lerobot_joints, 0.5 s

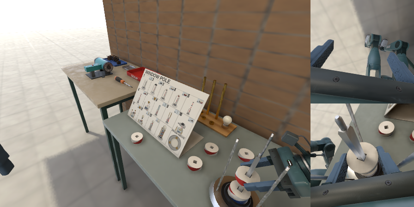R joints -20 40 36 126 -86 90 -51, 327 -309 145, 34 68 -65, 89 -46 0, 57. L joints 132 74 -109 124 -68 102 -130, 329 309 291, -1 0 -100, 0 -100 0, 110. Torso joints 314. Base. Head -8 32. Camera 118 -12 544, 84 -12 -53, -14 -99 0
{"right_j1.pos": -20.1, "right_j2.pos": 40.0, "right_j3.pos": 35.7, "right_j4.pos": 125.5, "right_j5.pos": -85.9, "right_j6.pos": 90.0, "right_j7.pos": -51.0, "right_grip.pos": 52, "left_j1.pos": 131.7, "left_j2.pos": 74.5, "left_j3.pos": -108.9, "left_j4.pos": 124.4, "left_j5.pos": -68.4, "left_j6.pos": 101.6, "left_j7.pos": -129.6, "left_grip.pos": 100, "t1.pos": 314.2, "forward.pos": 0.0, "left.pos": 0.0, "turn_left.pos": 0.0, "pan.pos": -7.8, "tilt.pos": 32.0}

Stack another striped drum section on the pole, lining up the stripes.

{"right_j1.pos": -22.5, "right_j2.pos": 36.2, "right_j3.pos": 30.9, "right_j4.pos": 121.2, "right_j5.pos": -91.0, "right_j6.pos": 86.2, "right_j7.pos": -59.0, "right_grip.pos": 51, "left_j1.pos": 131.7, "left_j2.pos": 74.4, "left_j3.pos": -108.9, "left_j4.pos": 124.4, "left_j5.pos": -68.4, "left_j6.pos": 101.6, "left_j7.pos": -129.7, "left_grip.pos": 100, "t1.pos": 314.2, "forward.pos": 0.1, "left.pos": 0.0, "turn_left.pos": 0.0, "pan.pos": -7.8, "tilt.pos": 32.0}
